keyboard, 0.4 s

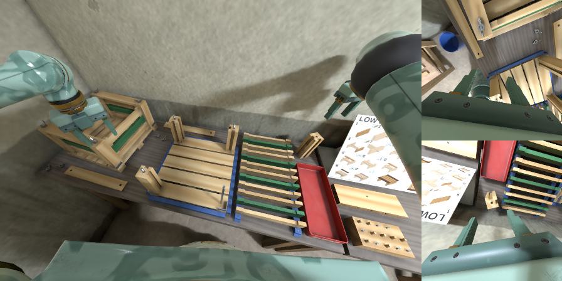R 483 351 419, 0 100 -1, -98 0 -22, 66. L -362 351 306, 0 100 0, 79 0 62, 66. Base. Camera 1433, 0 77 64, 100 0 0

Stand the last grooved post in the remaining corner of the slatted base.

R> a1 f59 w1
